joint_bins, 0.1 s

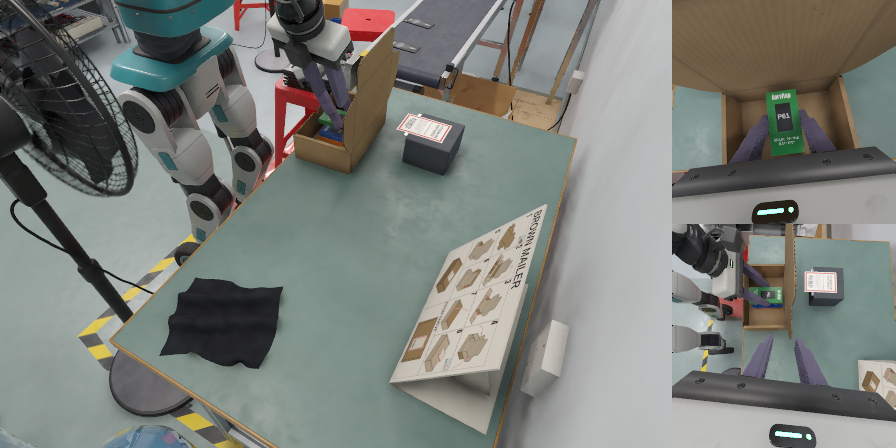R joints 105 49 -113 87 120 -63 -49, 529 -201 970, 6 41 -91, 98 -21 -3, 40. L joints 53 11 -86 95 24 -85 81, 483 -17 794, 50 -2 -87, -4 -100 0, 57. Torso joints 390. Base. Camera 813 -830 1390, -26 60 -75, 92 40 0

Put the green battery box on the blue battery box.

122 121 131 112 133 121 108 80 125 127 126 124 125 132 129 93 128 128 128 128
